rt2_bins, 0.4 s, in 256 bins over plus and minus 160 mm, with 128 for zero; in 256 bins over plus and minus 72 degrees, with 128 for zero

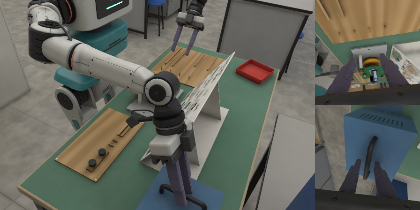R 696 -475 151, 41 -22 -88, -3 97 -26, 32. L 368 188 127, 2 -64 -77, 100 3 0, 60. Base. Camera 769 -787 686, -35 68 -65, 87 50 5

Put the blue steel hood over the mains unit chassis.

0 129 127 125 128 128 128 254 128 128 128 128 128 128 136 128 128 128
